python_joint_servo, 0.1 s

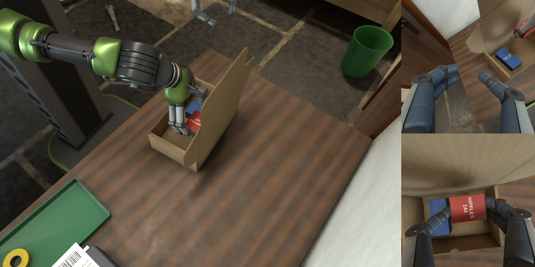R joints -18 6 82 34 -59 89, 572 -32 121, 41 -5 -91, -1 -100 5, 54, tips 0 -36 145, 12 36 146, -12 36 147. L joints 19 -13 116 42 -98 19, 492 227 241, 76 -16 -63, -51 -76 -41, 35, tips 0 27 145, 12 -25 147, -12 -26 147. Torso joints 783. Base. Camera 799 -376 745, -27 44 -86, 85 53 1
right.servo_j([-0.313, 0.107, 1.435, 0.589, -1.033, 1.552])
right.gripper.move(0.054)
right.move_thumb(0.000, -0.036, 0.145)
right.move_index(0.012, 0.036, 0.146)
right.move_middle(-0.012, 0.036, 0.147)
left.servo_j([0.334, -0.231, 2.033, 0.731, -1.704, 0.339])
left.gripper.move(0.035)
left.move_thumb(0.000, 0.027, 0.145)
left.move_index(0.012, -0.025, 0.147)
left.move_middle(-0.012, -0.026, 0.147)
torso.move(0.783)
base.move(0.000, 0.000, 0.000)

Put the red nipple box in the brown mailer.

right.servo_j([-0.311, 0.107, 1.419, 0.595, -1.021, 1.540])
right.gripper.move(0.039)
right.move_thumb(0.000, -0.021, 0.142)
right.move_index(0.012, 0.023, 0.145)
right.move_middle(-0.012, 0.023, 0.145)
left.move_thumb(0.000, 0.027, 0.146)
left.move_index(0.012, -0.026, 0.147)
